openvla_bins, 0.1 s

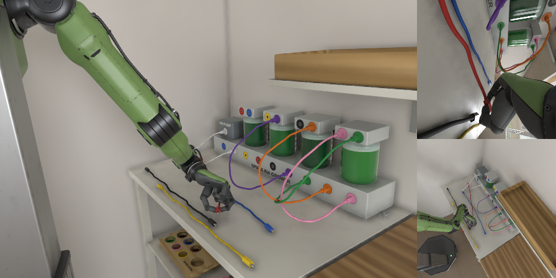R 31 221 940, 3 82 -57, 99 -9 -8, 3, tips 18 34 107, 18 58 108, 7 45 62, -10 43 55. Base. Camera 508, -6 -96 -28

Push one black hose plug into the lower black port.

127 133 113 121 127 128 0 128 128 128 128 128 128 128 128 128 128 128 128 128 128 128
